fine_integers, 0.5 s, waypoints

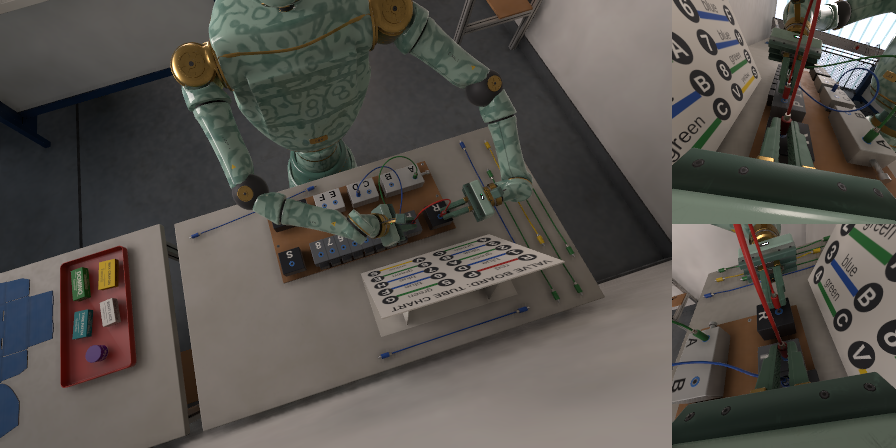R 493 185 898, -1 80 -60, 100 0 -1, 12. L 492 297 890, 0 -97 -25, -100 0 1, 12. Base. Camera 745 -57 1801, -33 3 -94, 29 96 -7
49337,18451,89766,-16674,-16536,-8232,1164,49243,29723,89041,13961,-13927,10716,1164,0,0,0

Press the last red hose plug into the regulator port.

49388,18536,88518,-16693,-16541,-8372,0,49264,29751,88417,14242,-14015,10534,0,-7,42,6
